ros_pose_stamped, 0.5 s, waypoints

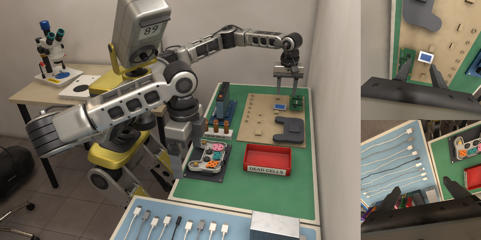R 354 -317 247, 0 0 -100, 0 100 0, 110. L 504 352 92, 0 0 -100, -99 -11 0, 48. Base. Camera 607 -848 738, -37 75 -54, 92 39 -9
right_pose: {position: {x: 0.3536, y: -0.3172, z: 0.2471}, orientation: {x: 0.000, y: 1.000, z: 0.000, w: 0.000}}
right_gripper: {position: 0.1100}
left_pose: {position: {x: 0.5044, y: 0.3520, z: 0.0916}, orientation: {x: 0.744, y: -0.668, z: 0.000, w: 0.003}}
left_gripper: {position: 0.0479}
base: {forward: 0.0000, left: 0.0000, turn_left: 0.000}

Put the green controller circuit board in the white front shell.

right_pose: {position: {x: 0.3536, y: -0.3175, z: 0.2470}, orientation: {x: 0.000, y: 1.000, z: 0.000, w: 0.000}}
left_pose: {position: {x: 0.5442, y: 0.4230, z: 0.0534}, orientation: {x: 0.747, y: -0.665, z: -0.001, w: 0.000}}
base: {forward: -0.0004, left: 0.0000, turn_left: 0.000}
